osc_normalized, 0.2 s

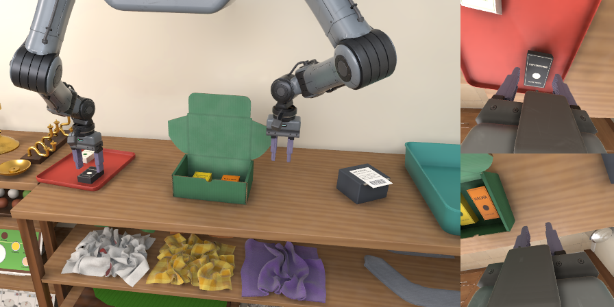R 126 -270 1023, 0 0 -100, 2 -100 0, 35. L 148 374 909, -1 0 -100, -10 -100 0, 69. Base. Camera -966 -308 1544, 89 16 -43, 18 -98 1

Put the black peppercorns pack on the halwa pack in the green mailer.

[0.000, 0.000, 0.000, 0.000, 0.000, 0.000, 0.26, -0.003, 0.001, -0.102, 0.000, 0.000, 0.000, -0.47, 0.000, 0.000, 0.000]
